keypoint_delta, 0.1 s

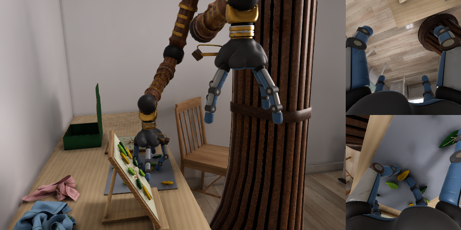R -112 520 1205, 0 100 0, -100 0 1, 33, tips 0 -26 179, 146 0 158, 0 26 179, -146 0 158. L 169 171 748, 0 100 0, -60 0 80, 195, tips 0 110 179, 110 0 179, 0 -110 179, -110 0 179. Base. Camera 545, -1 23 97, 100 3 0

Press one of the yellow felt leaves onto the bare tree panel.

R500499500496500499505500499t500501500i500500500m500499500r500500500 L500500500 B500500500
